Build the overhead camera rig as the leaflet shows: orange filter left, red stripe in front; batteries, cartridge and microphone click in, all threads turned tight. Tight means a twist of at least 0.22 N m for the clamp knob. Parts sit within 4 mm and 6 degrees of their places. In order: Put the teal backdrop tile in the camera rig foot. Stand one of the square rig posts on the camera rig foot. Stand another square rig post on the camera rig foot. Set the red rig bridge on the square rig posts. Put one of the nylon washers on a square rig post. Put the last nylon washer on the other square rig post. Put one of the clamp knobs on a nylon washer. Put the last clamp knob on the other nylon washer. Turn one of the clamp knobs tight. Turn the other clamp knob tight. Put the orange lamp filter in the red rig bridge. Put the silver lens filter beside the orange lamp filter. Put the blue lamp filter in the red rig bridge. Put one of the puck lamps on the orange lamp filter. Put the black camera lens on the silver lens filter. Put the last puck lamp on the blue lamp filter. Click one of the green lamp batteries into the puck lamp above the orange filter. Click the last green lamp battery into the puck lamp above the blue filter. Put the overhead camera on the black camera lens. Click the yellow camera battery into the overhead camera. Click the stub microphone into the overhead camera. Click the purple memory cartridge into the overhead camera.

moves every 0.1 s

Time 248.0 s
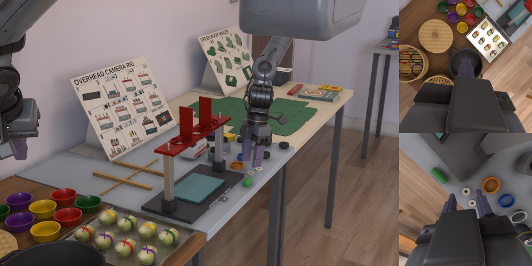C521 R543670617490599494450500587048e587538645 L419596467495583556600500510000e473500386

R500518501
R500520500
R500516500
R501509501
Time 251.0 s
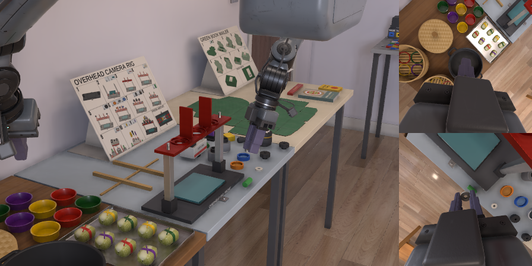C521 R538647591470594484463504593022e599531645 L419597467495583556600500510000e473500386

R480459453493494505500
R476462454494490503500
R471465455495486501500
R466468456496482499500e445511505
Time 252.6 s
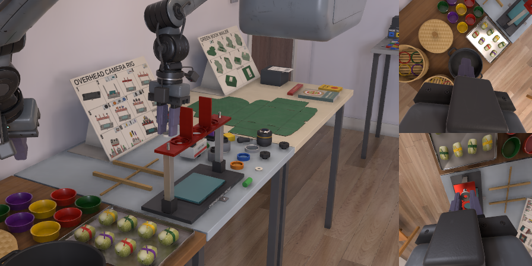C521 R481621555494599490413500550022e517530624 L419596467495583556600500510000e473500386

R500501500
R501506499
R502511499
R502511499
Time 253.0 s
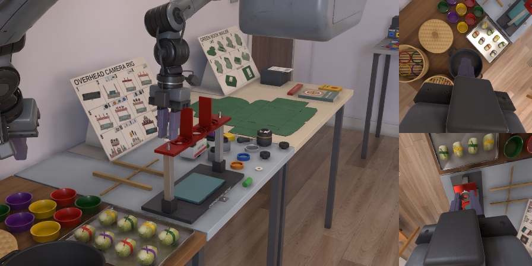C521 R482624555494599490414500550022e517531624 L419596467495583556600500510000e473500386

R501508499
R500506500
R500505500
R500505500
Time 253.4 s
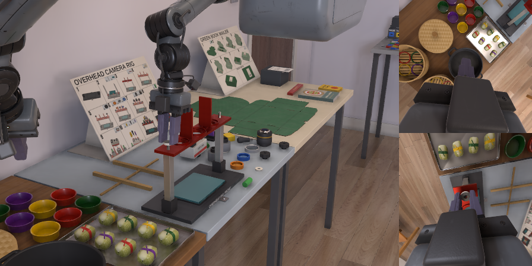C521 R482626555494599490413500550022e518533623 L419596467495583556600500510000e473500386

R500505500
hold
hold
hold
R500505500
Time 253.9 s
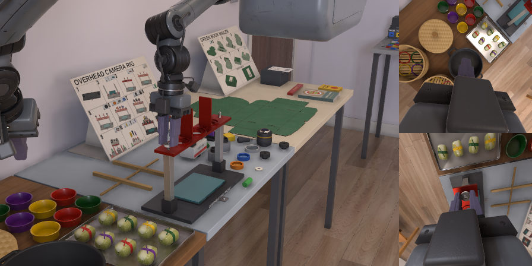C521 R482628555494599490413500550022e518534623 L419596467495583556600500510000e473500386

R500510500
R500508500
hold
hold
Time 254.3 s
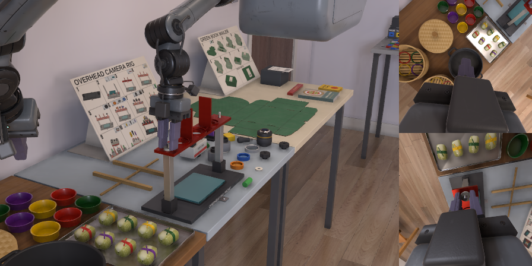C521 R482630555494599489413500550022e518535623 L419596467495583556600500510000e473500386

R501501500500500500518
hold
hold
hold
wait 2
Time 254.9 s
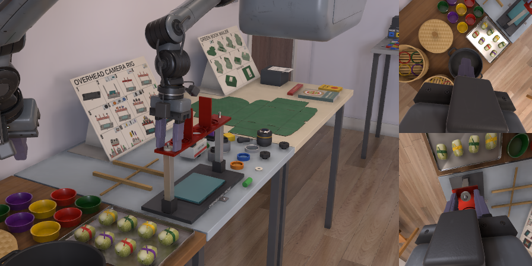C521 R482631555494599489413500550040e518535623 L419597467495583556600500510000e473500386

R500499500
R500494500
R501487501500499500508
R506482506498494502500
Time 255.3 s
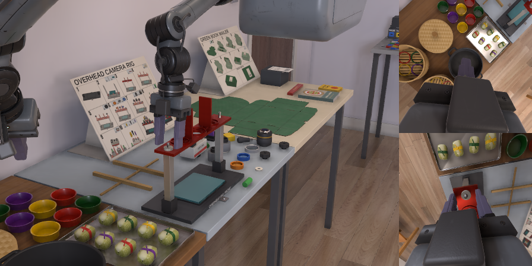C521 R482629554494599489413500550046e518534623 L419596467495583556600500510000e473500386

R513477511496487504500
R522468518495478505500e530477534
R529460523493472506500e542469540
R532456526492471506500
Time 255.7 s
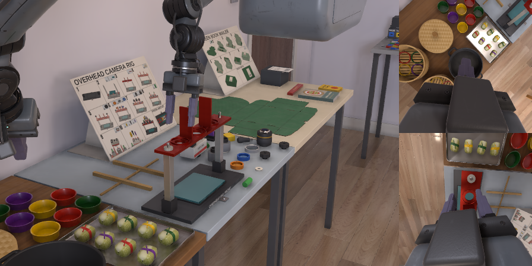C521 R491614562491597479402495521048e532524638 L419596467495583556600500510000e473500386

R534457528491471505500
R535460530492472503500
R537464534493474501500
R539479539496477500500
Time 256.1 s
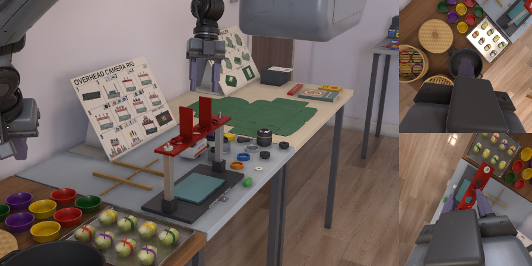C521 R507596575497594465403489480048e559513650 L419596467495583556600500510000e473500386

R539497544499481499500
R535519542503485498500e536499503
R530537538507489499500e522505501
R526547534509490500500 Le500501500
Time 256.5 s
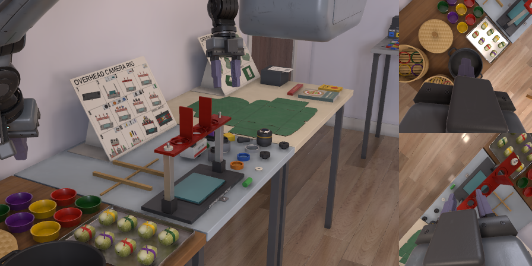C521 R523603593506595469410491457048e577512652 L419597467495583556600500510000e474501386

R524551531509491501500
R521554528508490502500
R522555526508489502500
R521554526508488503500
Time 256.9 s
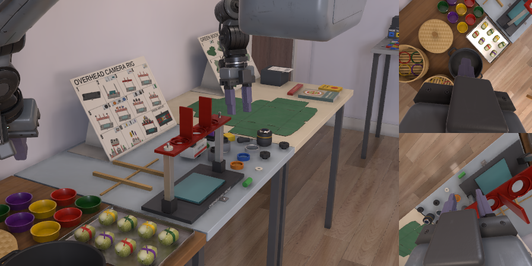C521 R533626605508598482418496443048e581519651 L419597467495583556600500510000e473500386

R521554525507487504500
R521554524506486504500
R521554524506485504500
R520553523506484505500
